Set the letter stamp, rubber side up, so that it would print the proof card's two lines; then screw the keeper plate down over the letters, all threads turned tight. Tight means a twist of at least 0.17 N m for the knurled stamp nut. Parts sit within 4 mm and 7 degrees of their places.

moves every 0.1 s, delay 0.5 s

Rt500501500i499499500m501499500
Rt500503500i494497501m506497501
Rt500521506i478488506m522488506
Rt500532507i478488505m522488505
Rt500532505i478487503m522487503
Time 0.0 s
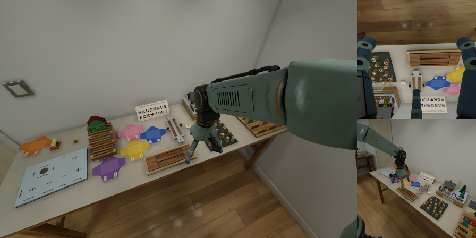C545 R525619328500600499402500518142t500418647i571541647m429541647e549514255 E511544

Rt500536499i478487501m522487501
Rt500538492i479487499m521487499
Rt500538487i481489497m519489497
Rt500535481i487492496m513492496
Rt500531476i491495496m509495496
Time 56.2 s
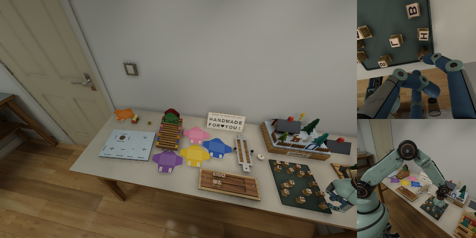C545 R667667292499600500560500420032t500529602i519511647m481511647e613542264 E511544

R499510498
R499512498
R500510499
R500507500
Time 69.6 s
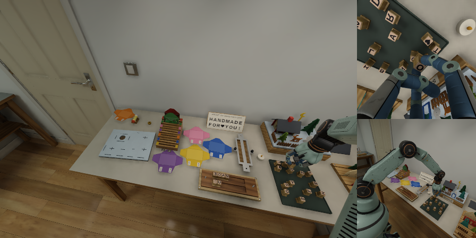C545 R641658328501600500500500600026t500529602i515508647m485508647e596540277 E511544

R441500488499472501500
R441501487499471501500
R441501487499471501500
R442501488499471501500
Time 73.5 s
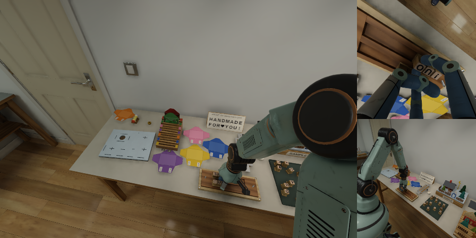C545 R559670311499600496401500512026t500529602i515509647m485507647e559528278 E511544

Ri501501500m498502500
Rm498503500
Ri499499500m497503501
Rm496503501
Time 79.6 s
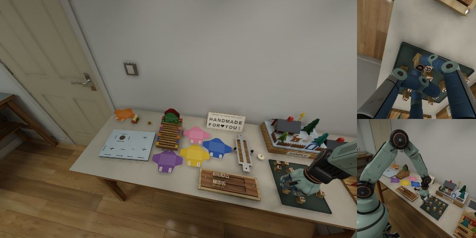C545 R624661303500600500529500596026t500529602i515508648m485508648e588527266 E511544

R441503517499494501500
R449509514499495501500
R460515511499496501500
R478518506
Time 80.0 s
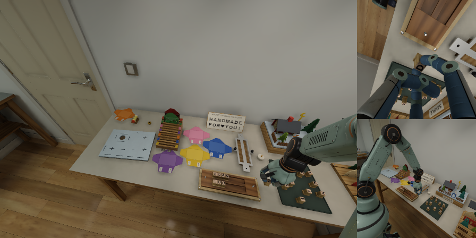C545 R599658309501600498521502598026t500529602i515508648m485508648e575523268 E511544

R493518502
R500512501501500501500
hold
hold
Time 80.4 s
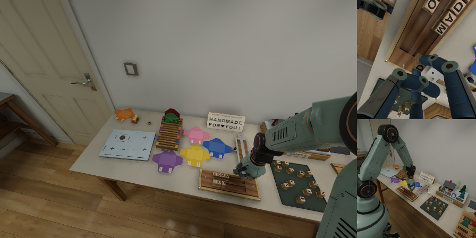C545 R577661315501600496513504599026t500529602i515508648m485508648e566525273 E511544

R500500499
hold
R497500500500502499500
R494500501500503498500
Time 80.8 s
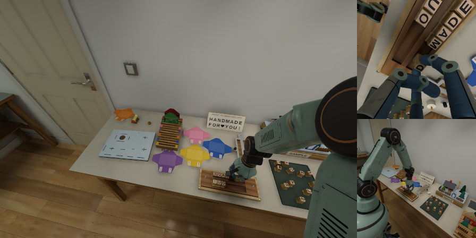C545 R575667316501600496513504599026t500529602i515508648m485508648e566528277 E511544

R495500501500502498500
R498501500
R500503499
R501504500
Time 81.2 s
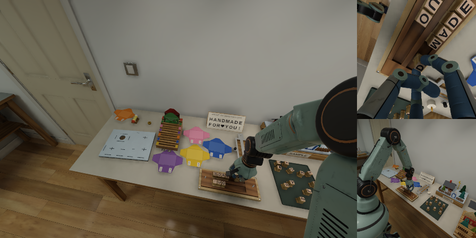C545 R575667316501600496514504599026t500529602i515508648m485508648e566527276 E511544

R501505500
R500505500
R500504500
R500503500
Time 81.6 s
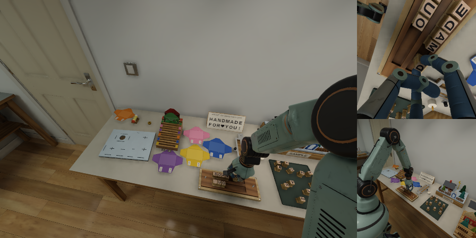C545 R574667316503600496516503599026t500529602i515508648m485508648e565528277 E511544

R500503500
hold
R500501500
hold
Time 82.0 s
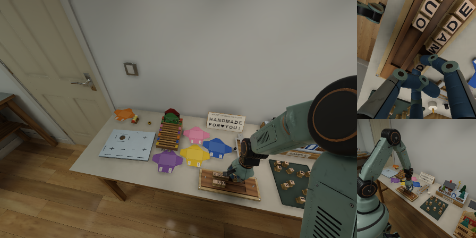C545 R574669316503600496516503599026t500529602i515508648m485508648e565529278 E511544

hold
hold
Ri503502500m497502500
hold
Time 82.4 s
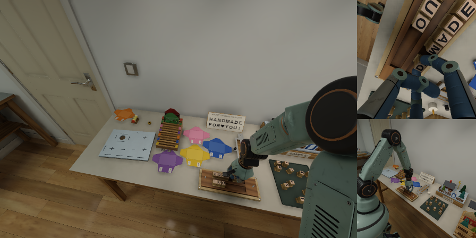C545 R574670316503600496516503599026t500529602i515508648m485508648e565529279 E511544

hold
Ri503502500m497502500
Ri502501500m498501500
Ri502501500m499500500
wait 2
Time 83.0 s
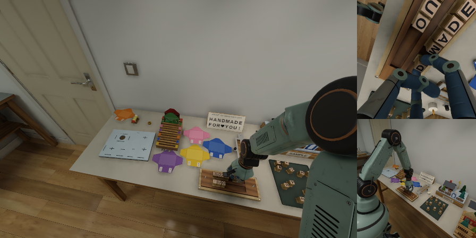C545 R574670316503600496516503599029t500529602i517509648m483509648e565529279 E511544

Ri499500500
hold
hold
Ri501500500m500501500
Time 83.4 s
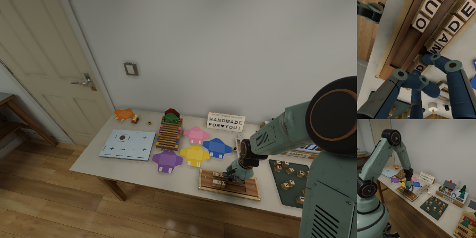C545 R574670316503600496516503599032t500529602i519511648m481510648e565529279 E511544

R500498500i501500499m500501499
R503488501m499501499
R509478502500501500500i501501499
R526480507501503500500
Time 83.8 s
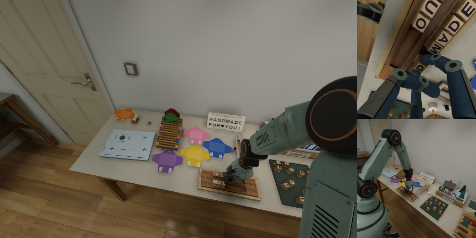C545 R574670316503600496516503599032t500529602i518511648m481510648e565529279 E511544

R544487513501505500500
R556494516500506500500
R561497517500507500500
R562498517501507500500
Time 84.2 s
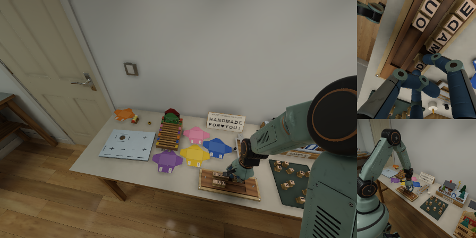C545 R575666316503600496516503599032t500529602i519511647m481511647e565527275 E511544

R560499516501506500500
R561500517501506500500
R561501517501507500500
R561502517502507500500
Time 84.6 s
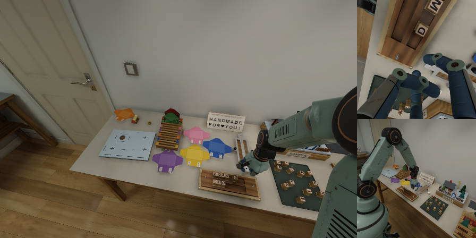C545 R594661322502600497524503597033t500529602i520511646m480511647e575529276 E511544

R559503517502506499500
R553506515501506499500
R544510512501505500500
R528514508501503500500
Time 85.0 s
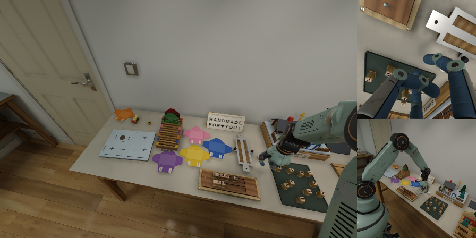C545 R621661329500600498533502594033t500529602i520511646m480511647e588538280 E511544

R513516504
R504510502
hold
R499500500
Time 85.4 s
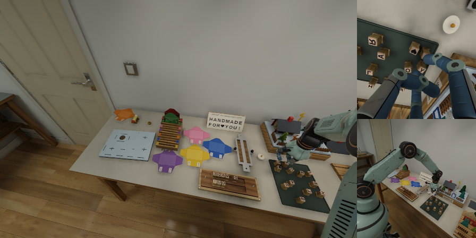C545 R645663336499600499542501591033t500529602i520511646m480511647e601550283 E511544

hold
R500501500
R500505499
R500509498500501500500
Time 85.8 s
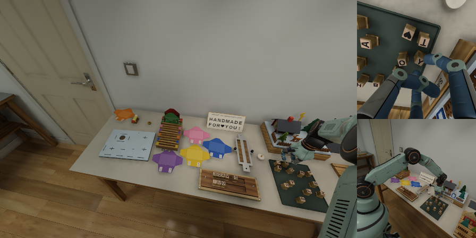C545 R651668338499600500544500590033t500529602i520511646m480511647e604555284 E511544

R500511499
R501510500
R500507500
R500505500
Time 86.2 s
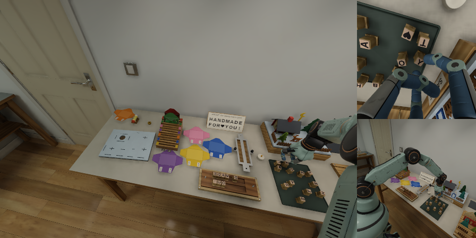C545 R651669338500600500544500590033t500529602i520511646m480511647e604555285 E511544

hold
hold
hold
Ri497498500m503499500
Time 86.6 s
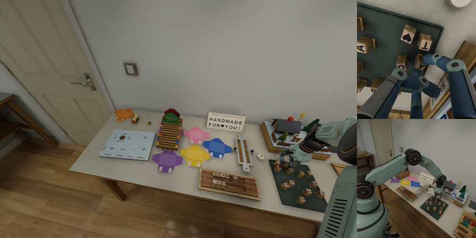C545 R651673337500600500544500590033t500529602i520511646m480511647e604557285 E511544

hold
hold
Ri497499501m503498500
Ri497499501m503498500
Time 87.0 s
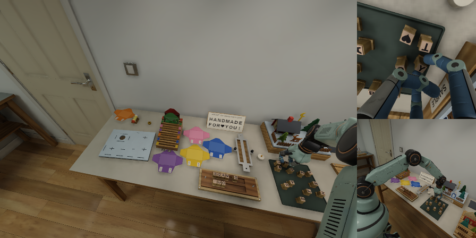C545 R651674337500600500544500590033t500529602i520511646m480511647e605558286 E511544

Ri497498500m503498500
Ri496497499m504498499
Ri495497498m505498499
Ri494497498m505498498
Ri493499498m506498498
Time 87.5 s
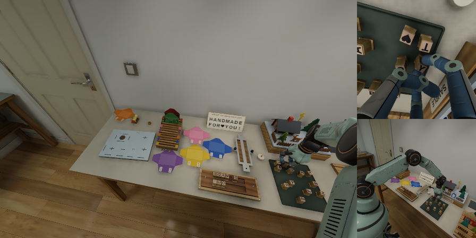C545 R651674337500600500544500590029t500529602i516510647m483510647e605558286 E511544

Ri493500497m507499497
Ri493501497
R500498500
R500487500
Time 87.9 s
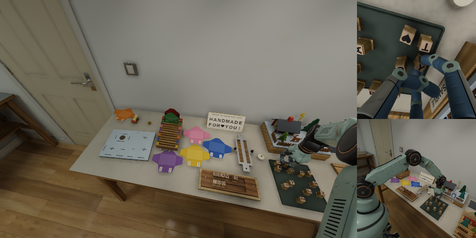C545 R651674337500600500544500590026t500529602i515507647m485508648e605558286 E511544

R498476499500501500500
R487469496500507500500
R473468492500514500500
R458477487499519501500
